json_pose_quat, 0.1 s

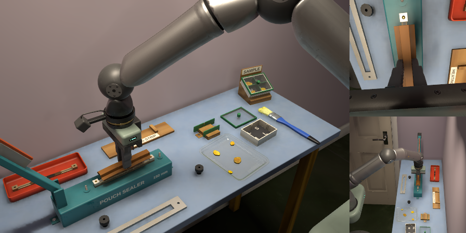R 546 339 93, 0 0 -100, 100 -1 0, 15. Camera -42 614 685, 66 -48 -58, -58 -81 1
{"arm": {"position": [0.546, 0.339, 0.093], "rotation": [0.000, 0.711, 0.703, -0.001], "gripper": 0.015}}

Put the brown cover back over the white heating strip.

{"arm": {"position": [0.546, 0.340, 0.080], "rotation": [0.000, 0.711, 0.703, 0.000], "gripper": 0.012}}
